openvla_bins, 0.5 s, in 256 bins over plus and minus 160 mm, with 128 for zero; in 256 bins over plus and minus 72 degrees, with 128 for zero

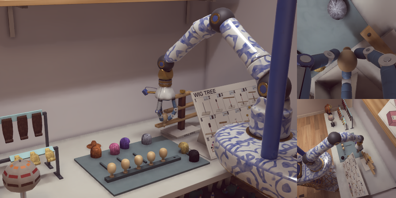R 72 82 1770, -1 95 30, 59 -24 77, 28, tips 0 -21 146, 21 12 146, -18 11 146. Base. Camera 747, 1 -95 -30

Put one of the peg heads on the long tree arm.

121 114 159 128 131 129 23 128 128 128 128 128 128 128 128 128 128 128 128
